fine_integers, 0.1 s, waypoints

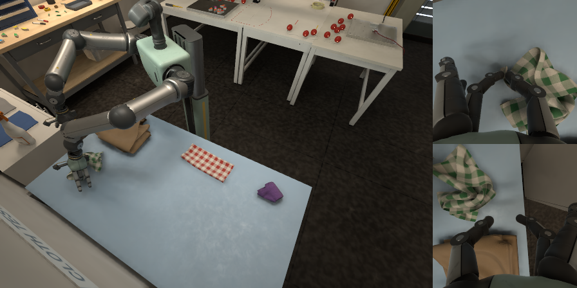R 659 -48 937, 20 6 -98, 33 -94 1, 40, tips 0 -29 145, 23 102 129, 0 28 146, -23 102 129. L 725 178 853, 37 2 -93, 7 -100 0, 0, tips 0 9 146, 23 -90 139, 0 -8 148, -23 -81 144. Base. Camera 451 1022 1824, -36 -48 -80, -80 60 0
65872,-4849,93743,-30521,-5230,-3232,3952,0,-2946,14500,2303,10244,12897,0,2776,14640,-2303,10241,12925,72452,17784,85278,-30721,-1067,-5886,0,0,937,14581,2303,-8992,13944,0,-829,14758,-2303,-8050,14361,0,0,0

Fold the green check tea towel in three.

65927,-4900,93751,-30512,-5204,-3269,3968,0,-2957,14494,2303,10186,12949,0,2771,14633,-2303,10280,12903,72408,17832,86879,-30720,-1105,-5800,0,0,-14,14179,2303,-9019,13943,0,396,14237,-2303,-8093,14339,19,-22,-2
